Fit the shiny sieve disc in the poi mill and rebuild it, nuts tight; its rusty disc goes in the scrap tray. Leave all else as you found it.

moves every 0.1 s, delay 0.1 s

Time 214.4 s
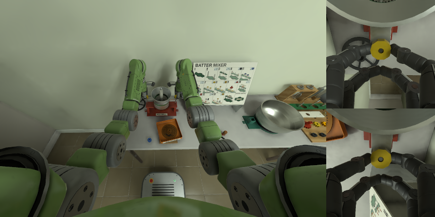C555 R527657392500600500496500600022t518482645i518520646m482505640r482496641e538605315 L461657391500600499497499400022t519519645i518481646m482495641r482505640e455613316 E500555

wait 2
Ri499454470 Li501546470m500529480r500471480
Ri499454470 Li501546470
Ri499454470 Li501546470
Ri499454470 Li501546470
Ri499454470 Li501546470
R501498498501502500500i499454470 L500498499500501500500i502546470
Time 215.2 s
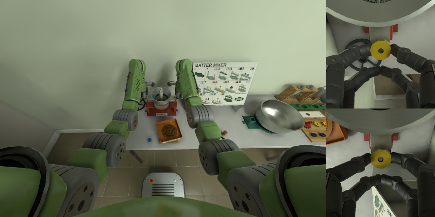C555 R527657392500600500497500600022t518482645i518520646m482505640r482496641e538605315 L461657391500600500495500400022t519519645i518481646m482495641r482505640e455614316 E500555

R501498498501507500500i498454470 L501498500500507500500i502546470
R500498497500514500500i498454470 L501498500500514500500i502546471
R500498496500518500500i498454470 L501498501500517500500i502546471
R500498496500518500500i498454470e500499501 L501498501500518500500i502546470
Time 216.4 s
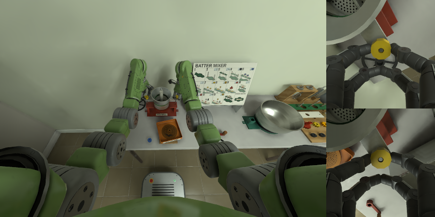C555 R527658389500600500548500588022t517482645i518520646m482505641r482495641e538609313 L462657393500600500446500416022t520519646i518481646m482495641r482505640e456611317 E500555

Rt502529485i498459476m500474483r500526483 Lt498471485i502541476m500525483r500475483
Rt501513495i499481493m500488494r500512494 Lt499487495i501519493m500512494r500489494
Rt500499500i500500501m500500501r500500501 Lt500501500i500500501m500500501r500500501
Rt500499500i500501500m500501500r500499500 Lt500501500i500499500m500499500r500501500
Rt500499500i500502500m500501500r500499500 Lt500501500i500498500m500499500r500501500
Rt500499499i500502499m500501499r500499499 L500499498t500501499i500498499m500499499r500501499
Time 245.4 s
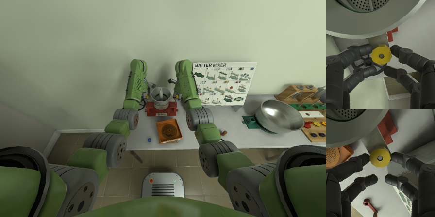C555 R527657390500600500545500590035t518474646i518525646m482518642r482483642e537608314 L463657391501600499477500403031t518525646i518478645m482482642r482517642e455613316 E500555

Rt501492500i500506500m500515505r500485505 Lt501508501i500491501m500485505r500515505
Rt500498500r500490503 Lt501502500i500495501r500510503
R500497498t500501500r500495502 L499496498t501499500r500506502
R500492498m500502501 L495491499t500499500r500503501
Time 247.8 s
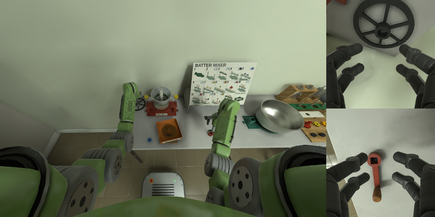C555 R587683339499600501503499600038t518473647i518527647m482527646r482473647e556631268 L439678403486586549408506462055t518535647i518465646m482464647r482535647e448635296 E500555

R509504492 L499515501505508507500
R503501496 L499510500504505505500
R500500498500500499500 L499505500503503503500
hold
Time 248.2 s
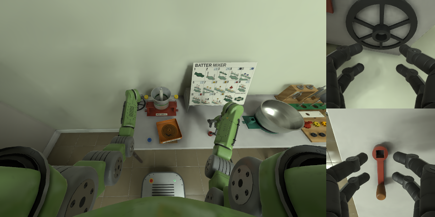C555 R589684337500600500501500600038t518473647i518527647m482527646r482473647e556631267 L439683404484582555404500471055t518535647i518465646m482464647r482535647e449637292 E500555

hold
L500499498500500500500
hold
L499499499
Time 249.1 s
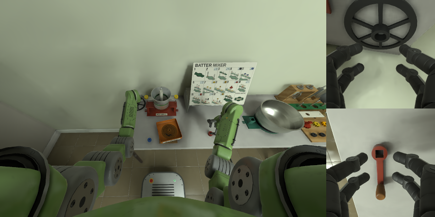C555 R589685337500600500501500600038t518473647i518527647m482527646r482473647e556632268 L439683404484582555404500471055t518535647i518465646m482464647r482535647e449637292 E500555

R500499499 L499503501
L499507503
L498514507500499500500
L497518511
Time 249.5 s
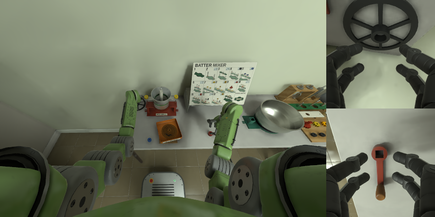C555 R589685337500600500501500600038t518473647i518527647m482527646r482473647e556631268 L438687406483582555404500471055t518535647i518465646m482464647r482535647e449636294 E500555

L496518511500499500500
L496516510
L497514509
L497512507
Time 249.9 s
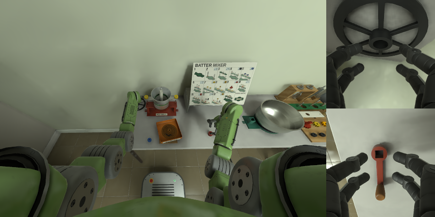C555 R589685337500600500501500600038t518473647i518527647m482527646r482473647e556631267 L437694411483582554405500470055t518535647i518465646m482464647r482535647e448632300 E500555

L498510504
L499507501
L500504499
hold
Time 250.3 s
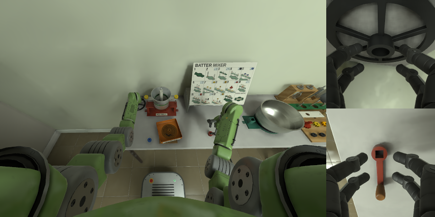C555 R589685337500600500501500600038t518473647i518527647m482527646r482473647e556631267 L436698412482582554405500470055t518535647i518465646m482464647r482535647e448630302 E500555

L500499499
Lt500497500i500503500m500503500r500497500
Lt500492500i500508500m500509500r500492500
Lt500488500i500512500m500512500r500488500
Lt500488500i500512500m500512500r500488500
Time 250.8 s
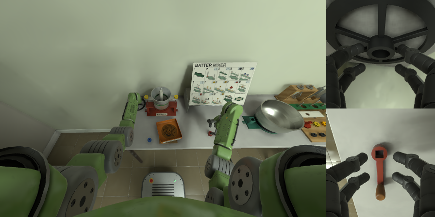C555 R589685337500600500501500600038t518473647i518527647m482527646r482473647e556631268 L436698412483582555405500470039t518527647i518472647m482473647r482527647e448630302 E500555

Lt500496499i500505499m500506499r500494499
Lt500490496i500516495m500515495r500486495
Lt500482492i500528488m500524489r500476489
Lt500478491i500532486m500526487r500474487
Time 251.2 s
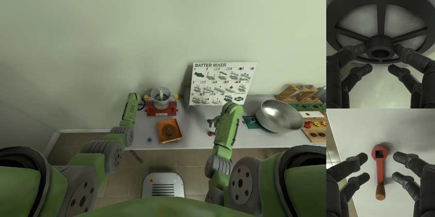C555 R589685337500600500501500600038t518473647i518527647m482527646r482473647e556631268 L436698412483582555405500470036t518526646i518474646m482487643r482513643e448630302 E500555

Lt500476491i500534486m500520491r500480491
Lt500476491m500512495r500488495
Li500534486r500489496
L500495499
L500492499
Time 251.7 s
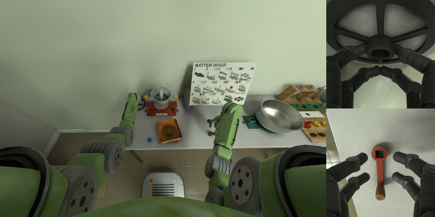C555 R589685337500600500501500600038t518473647i518527647m482527646r482473647e556631267 L436698412483582555405500470035t518525646i518474646m482494640r482505640e448630302 E500555

L500488499
L500487498
L499487499
L499491499
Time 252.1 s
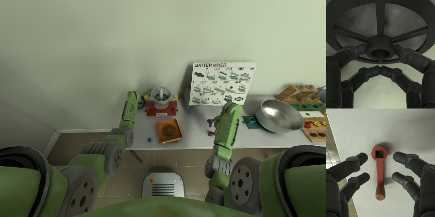C555 R589685337500600500501500600038t518473647i518527647m482527646r482473647e556631267 L436693412483582555405500470035t519525646i518474646m482494640r482505640e448631301 E500555

hold
L500498499
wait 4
L500498498
hold
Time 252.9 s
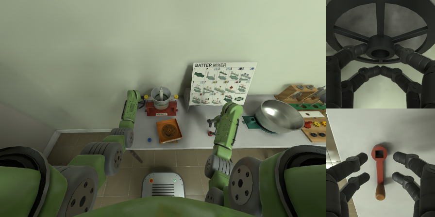C555 R589685337500600500501500600038t518473647i518527647m482527646r482473647e556631267 L436692412483582555405500470035t519525646i518474646m482494640r482505640e448631301 E500555

hold
L500499499
hold
L500498499
L500494498
L500487497500499499500
L499477497
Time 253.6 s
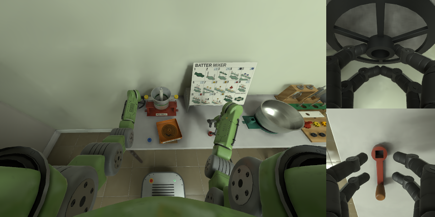C555 R589685337500600500501500600038t518473647i518527647m482527646r482473647e556631267 L437690412483582555405500470035t519525646i518474646m482494640r482505640e448631300 E500555

L499467496500498499500
L499457495501497498500
L500452494500497498500
L502450493500497498500
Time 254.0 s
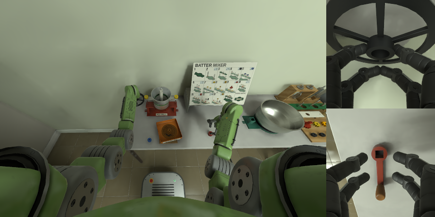C555 R589685337500600500501500600038t518473647i518527647m482527646r482473647e556631267 L436672410483582555406503466035t519525646i518474646m482494640r482505640e448632299 E500555

L505449491
L510450490500497499500
L515452489500496499500
L521454488499496500500
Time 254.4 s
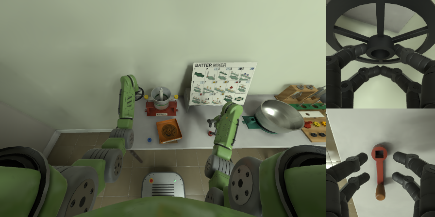C555 R589685337500600500501500600038t518473647i518527647m482527646r482473647e556631268 L441651406482582554408505462035t519525646i518474646m482494640r482505640e450629301 E500555

L527458488499497500500
L533462488499497501500
L537466488499496501500
L540469489499496501500
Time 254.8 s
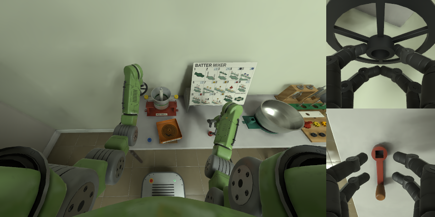C555 R589685337500600500501500600038t518473647i518527647m482527646r482473647e556631268 L454634401478582553410504457035t519525646i518474646m482494640r482505640e457624304 E500555

L543472489499496501500
L545477489499496501500
L546480490500496501500
L546485490500496501500
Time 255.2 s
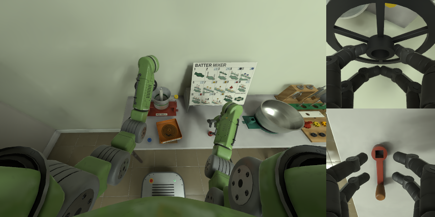C555 R589685337500600500501500600038t518473647i518527647m482527646r482473647e556631268 L473624397474582551412502452035t519525646i518474646m482494640r482505640e469617306 E500555

L545489490500497501500
L538497492499497501500
L529504494499498501500
L516510496
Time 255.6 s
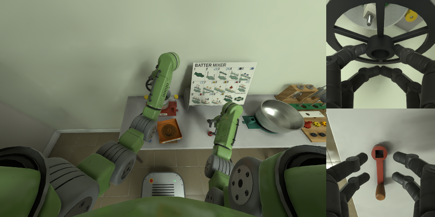C555 R589685337500600500501500600038t518473647i518527647m482527646r482473647e556631268 L490623394470582549415500448035t519525646i518474646m482494640r482505640e479613306 E500555

L505515498
L499515498
L498511498
L499506499
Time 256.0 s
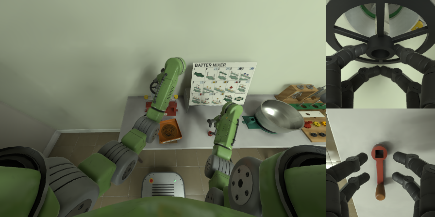C555 R589685337500600500501500600038t518473647i518527647m482527646r482473647e556631267 L492629394470582549415499448035t519525646i518474646m482494640r482505640e479616304 E500555

hold
hold
hold
hold
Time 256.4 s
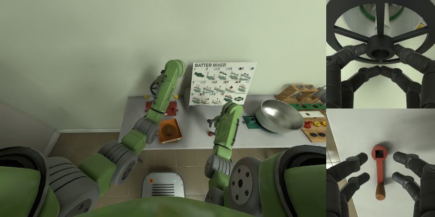C555 R589685337500600500501500600038t518473647i518527647m482527646r482473647e556631268 L492630394470582549415500448035t519525646i518474646m482494640r482505640e479616304 E500555

hold
L497499498500499500500
L497499498
hold
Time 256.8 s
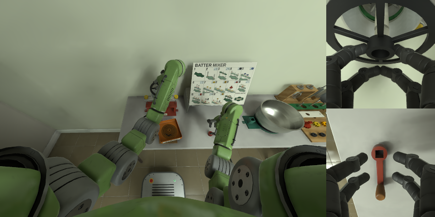C555 R589685337500600500501500600038t518473647i518527647m482527646r482473647e556631268 L492630394470582548415499447035t519525646i518474646m482494640r482505640e479616304 E500555

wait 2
L498500499
L498502499
L498503499
L499504498
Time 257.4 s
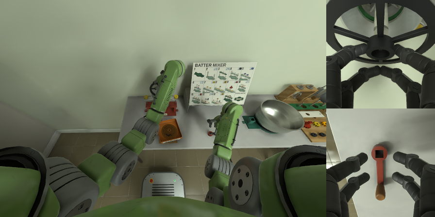C555 R589685337500600500501500600038t518473647i518527647m482527646r482473647e556631268 L492631394469582548415499447035t519525646i518474646m482494640r482505640e479616304 E500555

L499505498
L499505499
L499504499
L499504499
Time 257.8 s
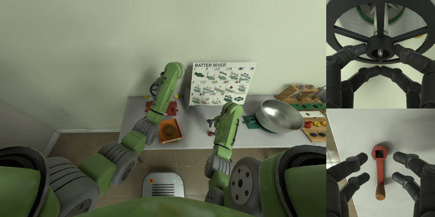C555 R589685337500600500501500600038t518473647i518527647m482527646r482473647e556631268 L492634394469582548415499447035t519525646i518474646m482494640r482505640e478618304 E500555

L499504498
L499504498
L499504498
L499504499
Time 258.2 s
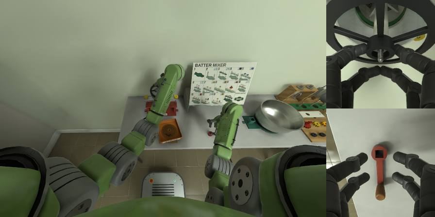C555 R589685337500600500501500600038t518473647i518527647m482527646r482473647e556631268 L492636394469582548415499447035t519525646i518474646m482494640r482505640e478619303 E500555

L498505499
L498505499
L499504498
L499503498
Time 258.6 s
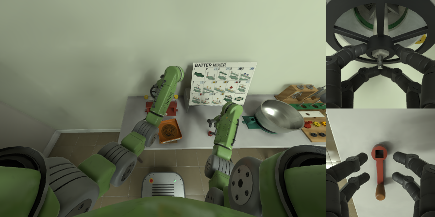C555 R589685337500600500501500600038t518473647i518527647m482527646r482473647e556631267 L492638394469582548415499447035t519525646i518474646m482494640r482505640e478620302 E500555

hold
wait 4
L500499499
hold
hold
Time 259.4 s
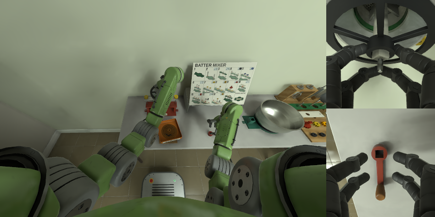C555 R589685337500600500501500600038t518473647i518527647m482527646r482473647e556631268 L492639394469582548415499447035t519525646i518474646m482494640r482505640e478620302 E500555

hold
L499503498
L499507498
L499509499
L498509499
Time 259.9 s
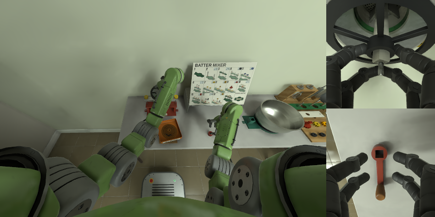C555 R589685337500600500501500600038t518473647i518527647m482527646r482473647e556631268 L492641394470582548415499447035t519525646i518474646m482494640r482505640e477621302 E500555

hold
hold
hold
hold
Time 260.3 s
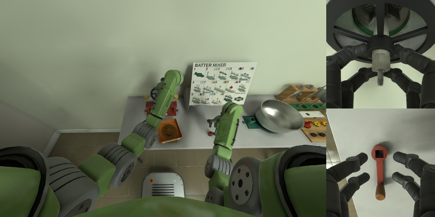C555 R589685337500600500501500600038t518473647i518527647m482527646r482473647e556631268 L492643394469582548415499447035t519525646i518474646m482494640r482505640e477622301 E500555

hold
hold
R499505499 Lt500481494i500528490m500510496r500490496
R498511498 L499500499t500493498i500511497m500504498r500496498
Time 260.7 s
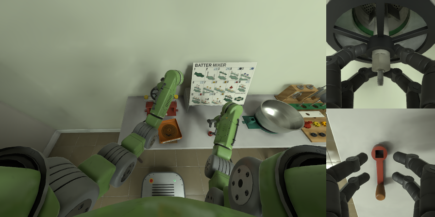C555 R589686337500600500501500600038t518473647i518527647m482527646r482473647e556632268 L492643394470582548415499447035t519525646i518474646m482494640r482505640e477622301 E500555

R498518498 Lt500501500i500500501m500499500r500501500
R497524498 L499499498t500501500i500499500
R498524498 Lt500501500i500498500m500498500r500502500
R499520498 Lt500502500m500498500r500502500
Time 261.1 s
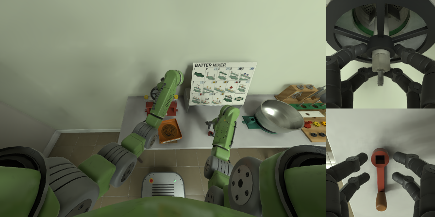C555 R589695336500600500501500600038t518473647i518527647m482527646r482473647e555635267 L492643394470582548415500447039t519527646i518472646m482492641r482507641e477622301 E500555

R499515499 Lt500505500i500495500m500493501r500507501
R499511499t500503500i500497500m500498500r500503500 Lt500511500i500490500m500479504r500521504
R499506499t500506500i500494500m500496500r500505500 L500495497t500508500i500491500m500478505r500523505
L502489494t500499500i500501500m500486504r500514504
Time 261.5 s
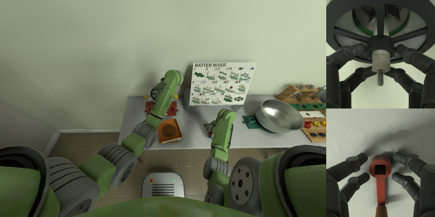C555 R589701336500600500501500600034t518476647i518525647m482525646r482475647e555637266 L492642394470582548415499447056t519536646i518464646m482477644r482523644e477621301 E500555

Rt500506500i500495500m500496500r500505500 L505481489501500499500t500494500i500506500m500494502r500506502
Rt500506500i500495500m500496500r500505500 L506476485501499498500r500501501
Rt500506500i500495500m500496500r500505500 L506472478501496496500
Rt500506500i500495500m500496500r500505500 L505474471500494493500
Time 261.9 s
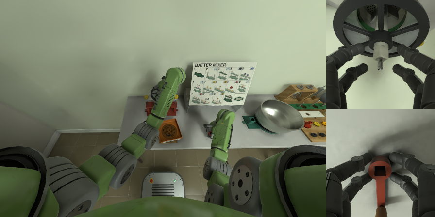C555 R589701336500600500501500600022t518482647i518520647m482521646r482480647e555637266 L495634389471582549416502446045t519531646i518469646m482471646r482529646e479620300 E500555

Rt500506500i500495500m500496500r500505500 L499486463500493491500
Rt500506500i500495500m500496500r500505500 L493501457500491490500m500499500
Rt500500499i500497500m500501500r500505500 L487517456499490490500
Rt500502499m500499500r500501500 L484527459498490490500r500501500
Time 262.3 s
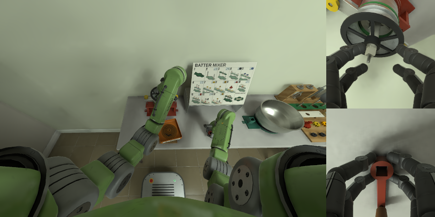C555 R589701337500600500501500600014t518487648i518517647m482519647r482485647e555637267 L494631373477585547423514437044t519530646i518470646m482471646r482529646e475626290 E500555

Rt500510495i500485494m500486495r500512495 L482534463496490490500
Rt500519491i500474487m500474488r500523488 L481536466495489490500e476520472
Rt500524488i500467482m500467483r500531482 L481538467493489490500e476516471
R499498499t500522489i500470483 L481539468492489491500e477515473
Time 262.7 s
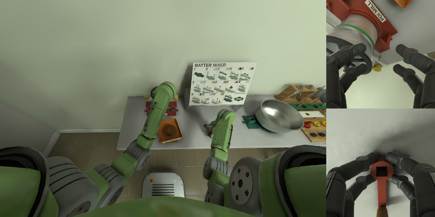C555 R589702337500600500501500600008t519490646i518514646m482516646r482487646e555637267 L487646357484590540437522426044t519530646i518470646m482470646r482530646e465636277 E500555

R499495499i500471484m500470485 L480540469492488492500e479515474
R500492499t499519490 L480540470491488492500
R500488500 L481540471490489492500
R499487499 L481540472490488493500
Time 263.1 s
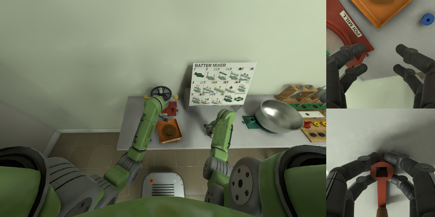C555 R589699337500600500501500600006t519491645i518513646m482516645r482487645e555636267 L479664343491596526453519414044t519530646i518470646m482470646r482530646e456643266 E500555

R499488499 L481540471489488494500
R499490500 L481538471489489494500
L483534474490490495500
R500497499 L486529478491491497500
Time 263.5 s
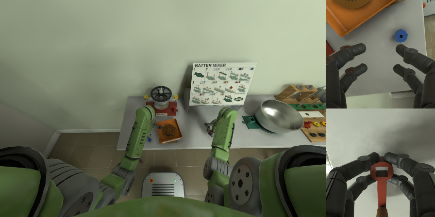C555 R589695337500600500501500600006t519491645i518513646m482516645r482487645e556635267 L471683329498600507472506404044t519530646i518470646m482470646r482530646e451647256 E500555

L490520484494493498500
R500499499 L494512489496496499500
L497505495
hold
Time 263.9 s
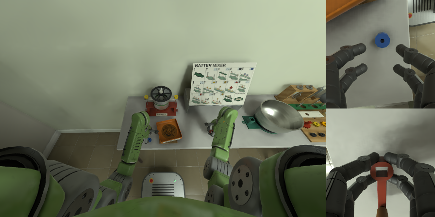C555 R589695337500600500501500600006t519491645i518513646m482516645r482487645e556635267 L468689325500600500479500402044t519530646i518470646m482470646r482530646e449648253 E500555

hold
hold
hold
L500500499
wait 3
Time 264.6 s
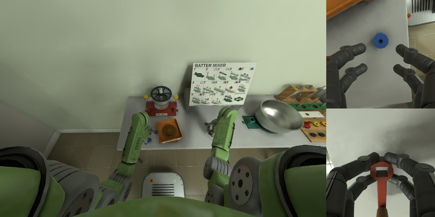C555 R589695337500600500501500600006t519491645i518513646m482516645r482487645e556635267 L468689325499600500479500402044t519530646i518470646m482470646r482530646e449648253 E500555

R496496501
R491492504
R483485508
R475479512
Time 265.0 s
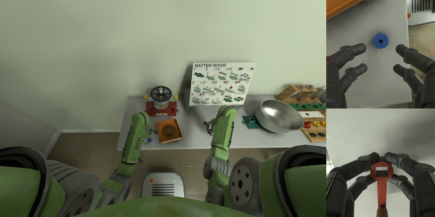C555 R583690340500600500501500600006t519491645i518513646m482516645r482487645e555634268 L468689325499600500479500402044t519530646i518470646m482470646r482530646e449648253 E500555

R469473516
R464470518t499518491i501471484m501470484r501530483
R463469520
R463469520
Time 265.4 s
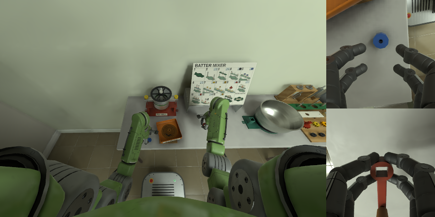C555 R570680347500600500501500600006t519491645i518513646m482516645r482487645e553631273 L468689325499600500479500402044t519530646i518470646m482470646r482530646e450648253 E500555

R463468520501500501500
R463469520
R463469520e492480521 Le500501501
R464469520
